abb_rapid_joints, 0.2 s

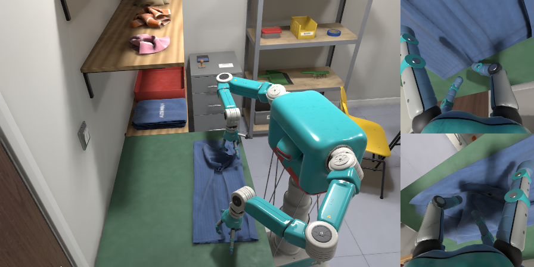R joints 65 69 -67 140 82 -86 79, 304 -239 67, 2 0 -100, 100 10 2, 29, tips 0 -21 123, 94 0 110, 0 21 123, -96 0 109. L joints 64 60 -64 111 -112 77 -124, 492 235 55, 29 -6 -96, -94 15 -30, 28, tips 0 20 123, 96 0 108, 0 -21 123, -96 0 109. Torso joints 430. Base. Camera 730 919 1112, -18 -78 -61, -97 25 -4
T_ROB_R: MoveAbsJ [65.3,69.1,-67.1,140.1,81.6,-86.1,78.9], vmax, fine, tool0;
T_ROB_R: g_MoveTo 28.8;
T_ROB_R: Set_thumb [0.0,-21.0,123.1];
T_ROB_R: Set_index [94.4,0.0,110.2];
T_ROB_R: Set_middle [0.0,21.2,122.8];
T_ROB_R: Set_ring [-96.3,0.0,108.5];
T_ROB_L: MoveAbsJ [64.4,59.8,-64.3,110.5,-112.2,76.7,-124.3], vmax, fine, tool0;
T_ROB_L: g_MoveTo 28.1;
T_ROB_L: Set_thumb [0.0,20.5,123.4];
T_ROB_L: Set_index [96.2,0.0,108.5];
T_ROB_L: Set_middle [0.0,-21.0,123.0];
T_ROB_L: Set_ring [-96.1,0.0,108.5];
Set_torso [430.1];
Set_base [0.0,0.0,0.0];

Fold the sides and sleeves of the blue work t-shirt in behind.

T_ROB_R: MoveAbsJ [68.2,72.0,-63.7,139.0,88.5,-87.4,80.6], vmax, fine, tool0;
T_ROB_R: g_MoveTo 29.1;
T_ROB_R: Set_thumb [0.0,-21.9,123.6];
T_ROB_R: Set_index [96.3,0.0,108.5];
T_ROB_R: Set_middle [0.0,21.3,122.8];
T_ROB_R: Set_ring [-95.5,0.0,109.0];
T_ROB_L: MoveAbsJ [68.6,59.6,-63.0,107.6,-102.1,83.6,-126.8], vmax, fine, tool0;
T_ROB_L: g_MoveTo 28.0;
T_ROB_L: Set_thumb [0.0,21.2,123.3];
T_ROB_L: Set_middle [0.0,-20.9,123.0];
T_ROB_L: Set_ring [-96.1,0.0,108.6];
Set_base [-0.2,0.0,0.0];
